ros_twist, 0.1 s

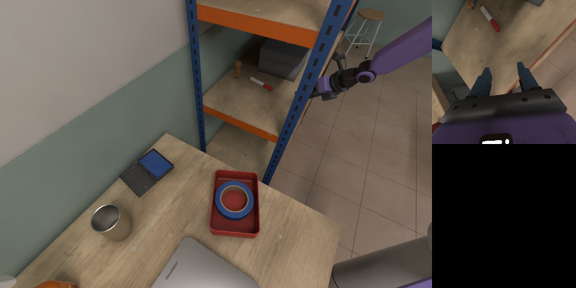R 579 53 89, 58 29 -76, 13 -96 -26, 56. Camera 53 523 572, 60 -14 -79, -23 -97 0

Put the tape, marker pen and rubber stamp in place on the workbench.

twist: {linear: {x: 0.200, y: 0.028, z: -0.054}, angular: {x: -0.20, y: -0.67, z: 0.64}}
gripper: {position: 0.056}
